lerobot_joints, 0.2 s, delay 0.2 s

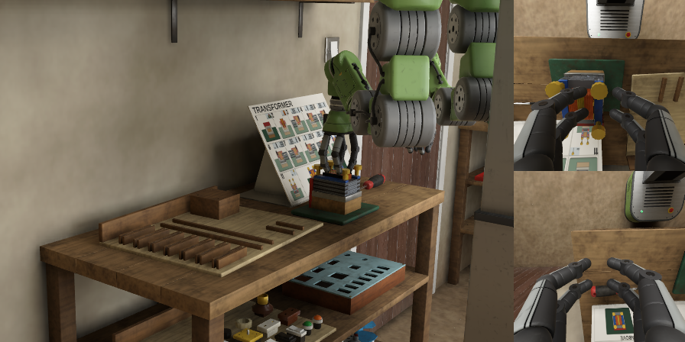R joints 51 -23 88 49 61 -149 -79, 332 -504 135, 0 0 -100, 0 100 0, 22, tips 18 -19 147, 18 19 147, -18 19 147, -18 -19 146. L joints -46 -9 84 34 54 -141 10, 388 -125 133, 0 1 -100, 1 100 1, 36, tips 19 26 146, 18 -26 147, -18 -24 146, -18 24 146. Torso joints 758. Base. Camera -513 1476 536, 57 -79 -22, -81 -59 2
{"right_j1.pos": 50.6, "right_j2.pos": -23.4, "right_j3.pos": 87.8, "right_j4.pos": 48.9, "right_j5.pos": 61.0, "right_j6.pos": -149.1, "right_j7.pos": -79.4, "right_grip.pos": 18, "right_thumb_x.pos": 18.3, "right_thumb_y.pos": -19.1, "right_thumb_z.pos": 146.7, "right_index_x.pos": 18.4, "right_index_y.pos": 19.2, "right_index_z.pos": 146.5, "right_middle_x.pos": -18.4, "right_middle_y.pos": 19.0, "right_middle_z.pos": 146.9, "right_ring_x.pos": -18.4, "right_ring_y.pos": -18.8, "right_ring_z.pos": 146.4, "left_j1.pos": -46.4, "left_j2.pos": -9.1, "left_j3.pos": 83.9, "left_j4.pos": 34.3, "left_j5.pos": 54.4, "left_j6.pos": -140.9, "left_j7.pos": 10.2, "left_grip.pos": 28, "left_thumb_x.pos": 18.7, "left_thumb_y.pos": 25.9, "left_thumb_z.pos": 146.1, "left_index_x.pos": 18.4, "left_index_y.pos": -25.9, "left_index_z.pos": 146.5, "left_middle_x.pos": -18.4, "left_middle_y.pos": -24.1, "left_middle_z.pos": 146.5, "left_ring_x.pos": -18.4, "left_ring_y.pos": 24.2, "left_ring_z.pos": 146.2, "t1.pos": 758.3, "forward.pos": 0.0, "left.pos": 0.0, "turn_left.pos": 0.0}

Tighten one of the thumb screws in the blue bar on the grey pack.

{"right_j1.pos": 50.6, "right_j2.pos": -23.4, "right_j3.pos": 87.8, "right_j4.pos": 48.9, "right_j5.pos": 61.0, "right_j6.pos": -149.1, "right_j7.pos": -79.4, "right_grip.pos": 18, "right_thumb_x.pos": 18.3, "right_thumb_y.pos": -19.9, "right_thumb_z.pos": 146.3, "right_index_x.pos": 18.4, "right_index_y.pos": 19.5, "right_index_z.pos": 146.6, "right_middle_x.pos": -18.4, "right_middle_y.pos": 19.1, "right_middle_z.pos": 146.6, "right_ring_x.pos": -18.4, "right_ring_y.pos": -18.9, "right_ring_z.pos": 147.0, "left_j1.pos": -46.3, "left_j2.pos": -8.8, "left_j3.pos": 86.5, "left_j4.pos": 32.4, "left_j5.pos": 56.0, "left_j6.pos": -143.0, "left_j7.pos": 11.7, "left_grip.pos": 28, "left_thumb_x.pos": 18.7, "left_thumb_y.pos": 26.0, "left_thumb_z.pos": 146.0, "left_index_x.pos": 18.4, "left_index_y.pos": -25.7, "left_index_z.pos": 146.6, "left_middle_x.pos": -18.4, "left_middle_y.pos": -25.6, "left_middle_z.pos": 146.8, "left_ring_x.pos": -18.4, "left_ring_y.pos": 25.3, "left_ring_z.pos": 146.5, "t1.pos": 758.3, "forward.pos": 0.0, "left.pos": -0.2, "turn_left.pos": 0.0}
